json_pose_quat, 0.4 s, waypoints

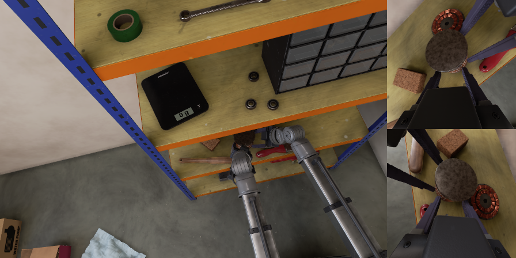R 793 144 50, 31 50 -81, 95 -20 24, 52. L 761 211 50, 58 -8 -81, -46 -85 -24, 52. Camera 341 282 1242, 41 10 -91, -9 -99 -15
{"right": {"position": [0.793, 0.144, 0.050], "rotation": [0.090, -0.717, -0.625, -0.295], "gripper": 0.052}, "left": {"position": [0.761, 0.211, 0.050], "rotation": [0.044, -0.913, 0.267, -0.305], "gripper": 0.052}}

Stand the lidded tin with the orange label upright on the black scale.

{"right": {"position": [0.787, 0.153, 0.100], "rotation": [0.098, -0.713, -0.629, -0.295], "gripper": 0.049}, "left": {"position": [0.763, 0.202, 0.100], "rotation": [0.036, -0.912, 0.267, -0.309], "gripper": 0.049}}
